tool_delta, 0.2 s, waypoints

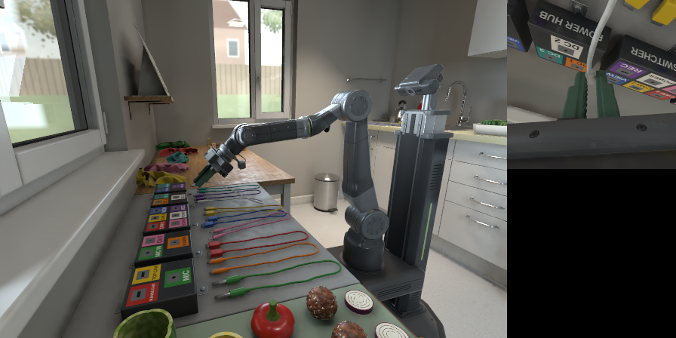R -192 250 810, -71 68 -18, 53 33 -78, 9. Base. Camera 1103, 0 25 97, 100 2 0

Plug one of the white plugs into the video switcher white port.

R475509490499501461491 B500500499
